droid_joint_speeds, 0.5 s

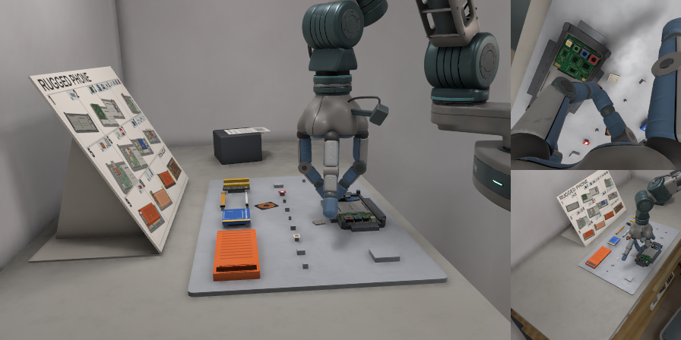R joints 42 -86 26 102 0 51 50, 468 166 56, 1 0 -100, 100 -10 1, 0, tips 0 -6 156, 106 0 152, 0 6 156, -107 0 152. Torso joints 535. Camera 524 933 286, 9 -97 -24, -100 -8 -4

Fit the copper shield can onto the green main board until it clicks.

[0.03, -0.20, -0.11, 0.23, -0.01, -0.12, -0.20, 1.00, 0.000, 0.000, 0.000, -0.005, 0.000, 0.002, 0.000, 0.000, 0.000, 0.000, 0.000, 0.000, 0.000]
